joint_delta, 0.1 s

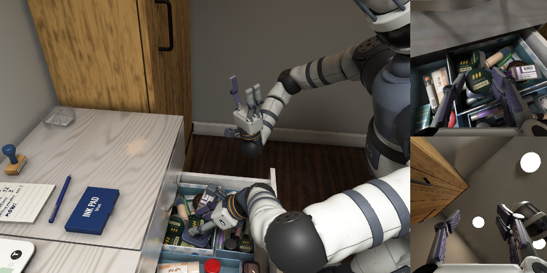R joints 75 39 83 92 63 -108 159, 400 -163 399, 21 8 98, -64 77 7, 74. L joints 106 29 57 109 16 55 100, 488 74 96, 64 -20 -74, -31 -95 -1, 54. Torso joints 356. Camera 409 630 812, 10 -80 -60, -99 -12 1

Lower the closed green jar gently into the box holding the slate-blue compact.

L495499500495496498502490
